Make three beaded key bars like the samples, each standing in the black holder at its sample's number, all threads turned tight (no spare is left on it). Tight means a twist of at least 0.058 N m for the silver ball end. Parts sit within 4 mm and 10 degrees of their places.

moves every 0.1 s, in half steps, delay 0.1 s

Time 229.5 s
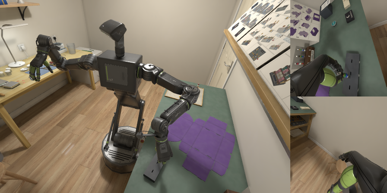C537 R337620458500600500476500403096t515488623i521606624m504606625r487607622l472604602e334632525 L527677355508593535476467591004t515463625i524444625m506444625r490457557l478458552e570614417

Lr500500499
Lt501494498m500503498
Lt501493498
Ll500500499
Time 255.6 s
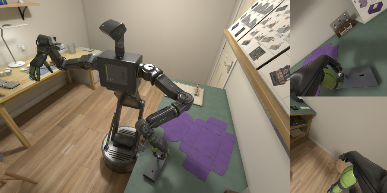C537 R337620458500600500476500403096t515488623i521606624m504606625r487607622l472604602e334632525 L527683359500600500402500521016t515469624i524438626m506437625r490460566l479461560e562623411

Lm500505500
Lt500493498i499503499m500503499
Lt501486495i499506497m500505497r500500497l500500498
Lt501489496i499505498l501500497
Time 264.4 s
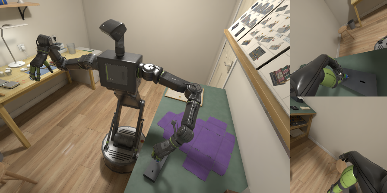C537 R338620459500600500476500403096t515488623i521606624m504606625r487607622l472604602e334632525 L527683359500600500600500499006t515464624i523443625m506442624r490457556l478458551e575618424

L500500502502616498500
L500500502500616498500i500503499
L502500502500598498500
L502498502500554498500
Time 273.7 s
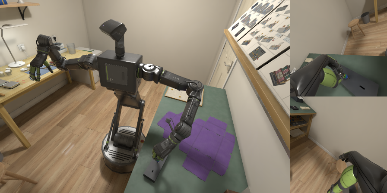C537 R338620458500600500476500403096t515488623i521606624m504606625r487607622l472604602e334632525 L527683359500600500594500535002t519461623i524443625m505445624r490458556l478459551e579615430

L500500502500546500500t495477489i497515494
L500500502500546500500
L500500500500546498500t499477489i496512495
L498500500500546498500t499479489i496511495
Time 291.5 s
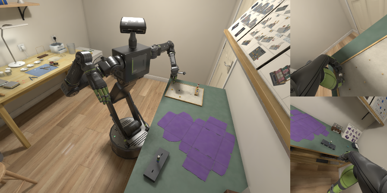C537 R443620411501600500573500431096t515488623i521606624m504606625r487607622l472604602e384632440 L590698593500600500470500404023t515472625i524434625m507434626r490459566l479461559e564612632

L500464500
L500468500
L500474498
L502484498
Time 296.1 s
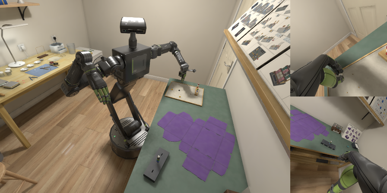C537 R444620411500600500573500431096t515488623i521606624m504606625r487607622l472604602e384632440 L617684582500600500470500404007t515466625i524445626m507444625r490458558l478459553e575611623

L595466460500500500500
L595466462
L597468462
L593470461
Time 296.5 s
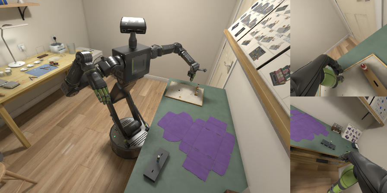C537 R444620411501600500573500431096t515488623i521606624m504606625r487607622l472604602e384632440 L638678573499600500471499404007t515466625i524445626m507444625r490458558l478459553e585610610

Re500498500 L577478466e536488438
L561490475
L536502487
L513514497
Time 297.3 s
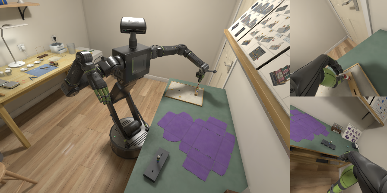C537 R444620410500600500573500431096t515488623i521606624m504606625r487607622l472604602e384632440 L649678568500600500470500404007t515466625i524445626m507444625r490458558l478459553e592609599

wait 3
L497496503
Lt501490497m499505498l500500499
hold
hold
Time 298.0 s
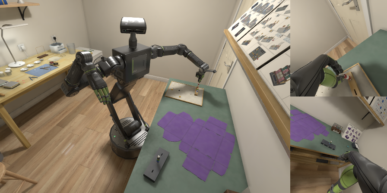C537 R444620410500600500573500431096t515488623i521606624m504606625r487607622l472604602e384632440 L649678568500600500470500405006t515466625i524445626m506445625r490458558l478459552e591608599

L500506500
L498512500
L498514500
L498510500
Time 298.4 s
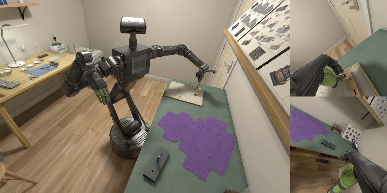C537 R444620410500600500573500431096t515488623i521606624m504606625r487607622l472604602e384632440 L649680568500600500470500404006t516466625i524445626m506445625r490458558l478459552e592609599

L500504500
hold
hold
hold
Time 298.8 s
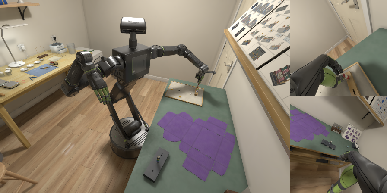C537 R444620410500600500573500431096t515488623i521606624m504606625r487607622l472604602e384632440 L649681568500600500470500404006t516466625i524445626m506445625r490458558l478459552e592609598

L498500502
L498502502500506500500
L500502500500538500500
L500500500500572500500
L500498502500590500500
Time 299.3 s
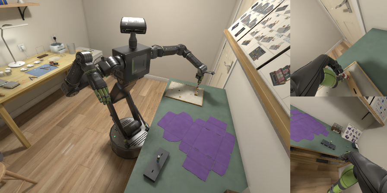C537 R444620410500600500573500431096t515488623i521606624m504606625r487607622l472604602e384632440 L649681568499600500439500421006t516466625i524445626m506445625r490458558l478459552e589610604

L500498502500596500500
L500498500500596498500
L498500500500594498500t499491498i499506498
L498500498500594500500
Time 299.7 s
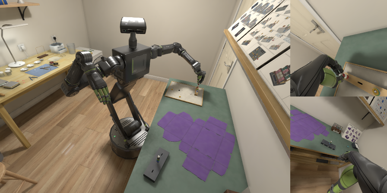C537 R444620411501600500573500431096t515488623i521606624m504606625r487607622l472604602e384632440 L649682568500600501405500470006t516466625i524445626m506445625r490458558l478459552e579610619

L498498498500594500500
L498500500498586502500
L500500502498576502500
L500500500498570500500e488504510
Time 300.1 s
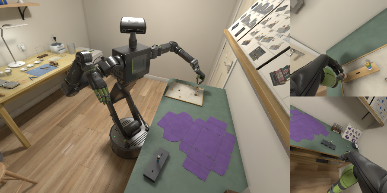C537 R443620411501600500573500431096t515488623i521606624m504606625r487607622l472604602e384632440 L648681568499600500405499532006t516466625i524445625m506445625r490458558l478459552e572610626

L500500500500566500500
L500500500500564500500
L500502498500564500500
L500502498500566500500
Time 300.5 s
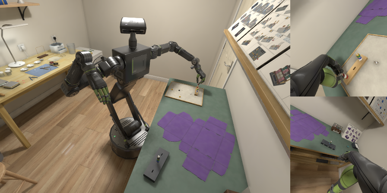C537 R443620411501600500573500431096t515488623i521606624m504606625r487607622l472604602e384632440 L649681568500600501431499572006t516466625i524445625m506445625r490458558l478459552e573611625

L498500500500568500500
L498502500500574500500
L498502500500586502500e549496445
L498500498500594502500
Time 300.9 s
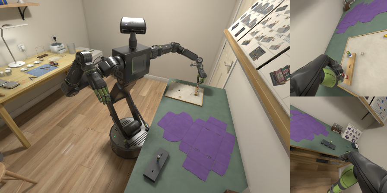C537 R443620411501600500573499431096t515488623i521606624m504606625r487607622l472604602e384632440 L648681568500600501486499599006t516466625i524445625m506445625r490458558l478459552e580611617

Re500500500 L498500498498596500500e564502408
L498500498498576500500
L498498498500538500500t499490497m500503499
hold
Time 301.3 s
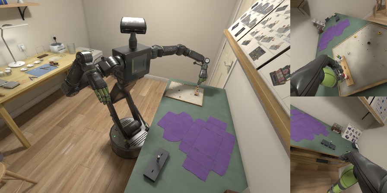C537 R444620410500600500573500431096t515488623i521606624m504606625r487607622l472604602e384632440 L649682567500600499529501596006t515467625i524445625m506445625r490458558l478459552e590611603

L496498501
hold
hold
hold
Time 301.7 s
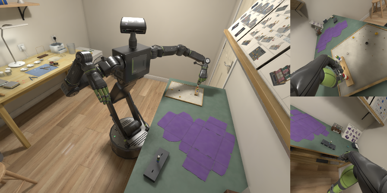C537 R444620411500600500573500431096t515488623i521606624m504606625r487607622l472604602e384632440 L648681568500600500529500596006t515466625i524445625m506445625r490458558l478459552e590611603

L501500504502456500500t500493498i499504499m500503499
L503500507502412500500t500498500i500501500m500501500
L500498508500402500500t500501500i500499500m500499500
L499498504498410498500t501503500i500496500m500497500
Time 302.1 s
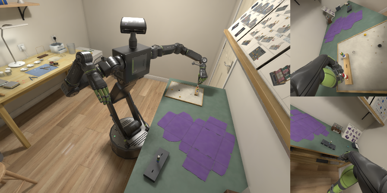C537 R444620411500600500573500431096t515488623i521606624m504606625r487607622l472604602e384632440 L649682569499600501482499598008t514468625i525445626m506444626r490458558l478459552e581610616

L500498500498420498500t501505500i500494500m500495500
L501498496498428498500t501504499i500492499m500493499r500502503l501502502
L501498496500434500500t500501499i499495500m500495500r500503504l501502505
L500496498500438500500t500499499r500501506
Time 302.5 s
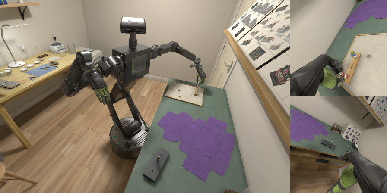C537 R444620411500600500573500431096t515488623i521606624m504606625r487607622l472604602e384632440 L649682568500600500433499575019t515472625i524437625m506437625r490460560l479461554e573611625

L498498500500440500500t500498500
L500498500500438498500m501500500r500499503l500500502
L500498498500438498500r500500502l500500502
L500498498500436500500r500500502
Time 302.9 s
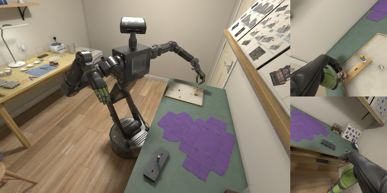C537 R444620411500600500573500431096t515488623i521606624m504606625r487607622l472604602e384632440 L648682568500600500406499534018t515470625i523437626m507437625r490460565l479461558e572610626

L502498498500426500500l500500502
L502496498498414498500
L502496498498406498500
L500498500500396500500
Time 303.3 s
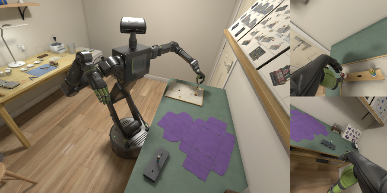C537 R444620411500600500573500431096t515488623i521606624m504606625r487607622l472604602e384632440 L649681568500600499404500471018t515470625i523437626m507437625r490460566l478461560e577610621

Re500502500 L500500502502390500500e560494425
L500500500502390500500
L502496500500388500500
L498500502500390502500
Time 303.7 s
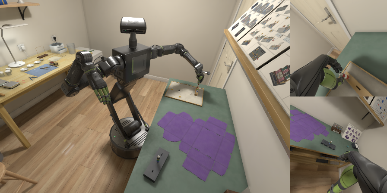C537 R444620410500600500573500431096t515488623i521606624m504606625r487607622l472604602e384632440 L649681568501600499455500411018t515470625i523437626m507437625r490460566l478461560e589610605

L498498502500390502500e540504411
L496498501500388502500
L498498500500388502500
L498500500500390502500
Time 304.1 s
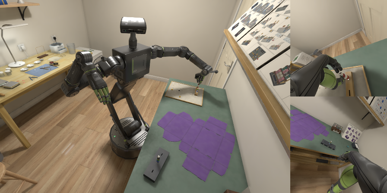C537 R444620410500600500573500431096t515488623i521606624m504606625r487607622l472604602e384632440 L649681568500600500535500406018t515470625i523437626m507437625r490460566l478461560e596612587

L498498500500420502500
L498498502500464500500
L497498503
hold
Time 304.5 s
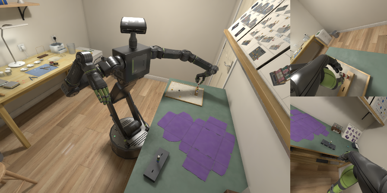C537 R444620410500600500573500431096t515488623i521606624m504606625r487607622l472604602e384632440 L648682568500600500558500419018t515470625i523437626m507437625r490460566l478461560e597615579

Lt500498500i500502500m500502500
Lt500494499i500503499m500503499
Lt501481494i499509497m499509496r500500498l501499498
Lt500493498i500504499m499504499r500500499l501500499
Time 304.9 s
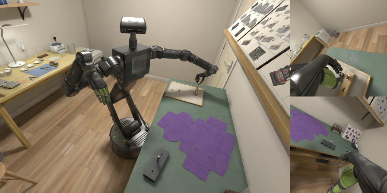C537 R444620410500600500573500431096t515488623i521606624m504606625r487607622l472604602e384632440 L648682568500600500558500418008t515464624i523441624m506441624r490460566l479461559e597615579

Lt502482493i499509497m499508497r500500498l500500498
Lt504471486i497515494m499513494r500500497l500500497
Lt504470485i497515494
L499498504500528500500t503472486i497515494r500500497l501499498
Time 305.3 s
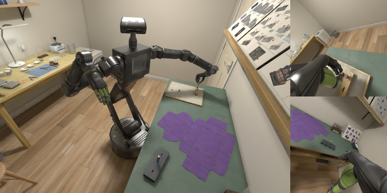C537 R444620410500600500573500431096t515488623i521606624m504606625r487607622l472604602e384632440 L649681568500600500558500418003t516461622i523442624m505444623r490460562l479461556e597615579

L501498504500570500500t502475488m501510495r500500497l501499498e493480550
L499498506500600500500t501478490i498513495l501499498
L497498503500610500500t500482492i498513495m501509495r500499497l500500498
L500498502500610500500t499485494i498510496m500508496l500500498
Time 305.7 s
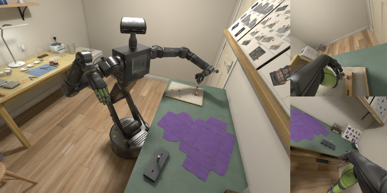C537 R443620410501600500573500431096t515488623i521606624m504606625r487607622l472604602e384632440 L648681568500600500487500401003t517460622i524442625m505443624r490459559l479460553e594611593

L500498500500608500500t499487495i498509497m500506497r500499497l500500498e467486585
L500498500500608500500t498489496l500499498
L500500500500610500500t498490496i498508497m501505497r500499498
L500500502500610500500t499491497i498507498m501505498l500499499
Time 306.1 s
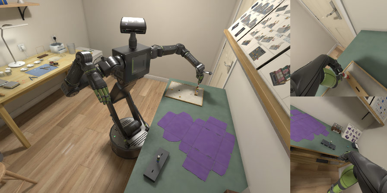C537 R444620410500600500573500431096t515488623i521606624m504606625r487607622l472604602e384632440 L649681568499600501419500441004t516461623i524442624m506442624r490458556l478459551e585610610

L500500502498610500500r499498499
L500500500498602500500t499489496m500506497
L500500500500596500500
L500500500500588500500
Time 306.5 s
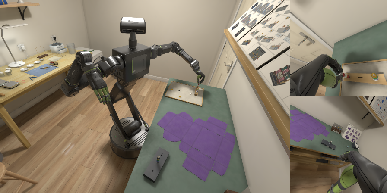C537 R443620411501600500573500431096t515488623i521606624m504606625r487607622l472604602e384632440 L648681568500600501401500512004t515462623i523443625m506442624r490457556l478458551e574610624

L502500502498576502500t500490497i499506498m500505498
L502500502498566502500
L502500502498562500500
L502502502500562500500t500491497i499505498
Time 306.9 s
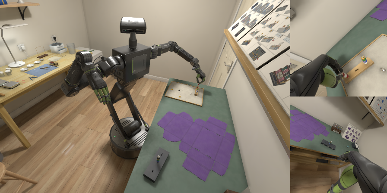C537 R443620411501600500573500431096t515488623i521606624m504606625r487607622l472604602e384632440 L648681568500600500415500553004t515462623i524443625m506442625r490457556l478458551e571610627

L502502502500562500500t500492497m500505498
L500502500500562502500t500493497i499504498m500504498
L500502500500562502500t500493498
L500502500500572500500t500492497
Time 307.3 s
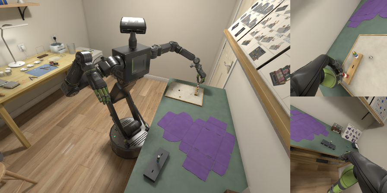C537 R443620411501600500573500431096t515488623i521606624m504606625r487607622l472604602e384632440 L649681569500600500452500588005t515462623i524443624m506442624r490457556l478458551e575610623

L500502502500582500500t501488496i498506498m500506497
Re500498500 L500500502500590500500t501487495i498507498m500507497e556498431
L500500500502600500500t501486495
L500498500502588500500i498508497
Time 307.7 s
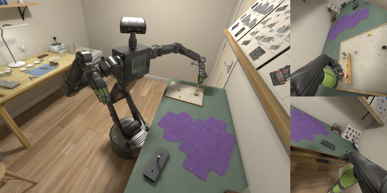C537 R444620411500600500573500431096t515488623i521606624m504606625r487607622l472604602e384632440 L649681569501600500517500599004t515462623i523443625m506442624r490457556l478458551e586610610

L497500497500550502500t501487495
Lt501489496
hold
Li499507498m500506497
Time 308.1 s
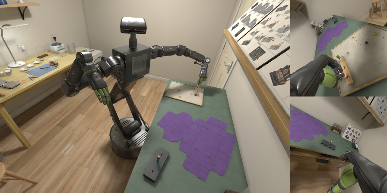C537 R444620410500600500573500431096t515488623i521606624m504606625r487607622l472604602e384632440 L649681569500600499529501596004t515462623i523443624m506442624r490457556l478458551e590612603

Lt501490497
hold
L500500500500496500500t500492497i499505498m500505498
L500500500500474500500t500497499i499502499m500502499
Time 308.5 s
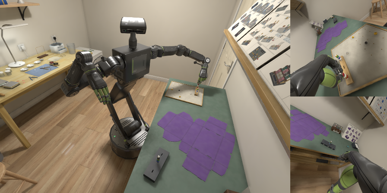C537 R444620410500600500573500431096t515488623i521606624m504606625r487607622l472604602e384632440 L649681569500600500526500596005t515462623i524443625m505442624r490457556l478458551e590612603

L500500500502446500500t500501500i500499500m500499500
L498500502500432500500t501502500i500496500m500497500
L498500500500432500500t501502500i500496500m500496500
L498502500498454500500
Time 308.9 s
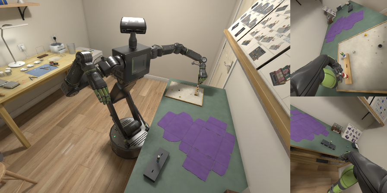C537 R444620411500600500573500431096t515488623i521606624m504606625r487607622l472604602e384632440 L649681569499600501485499599010t515465623i524440625m505439624r490457556l478458551e581610616

L500504498
L500508498t500502500i500499500r500502502l500501502
L500508498t500503501i500499501m501499501r500501504l500501503
Lt500503501i500499501r500503504l501502506
